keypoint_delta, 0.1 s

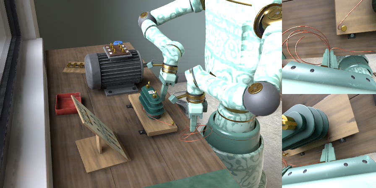R 97 667 1141, -20 96 -20, -13 18 98, 0. L 202 677 928, 2 100 -6, 6 6 100, 2. Base. Camera 716, 0 49 87, 100 0 0

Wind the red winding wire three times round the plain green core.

R499499500506498482500504517 L500500500501499505501499496 B500500500
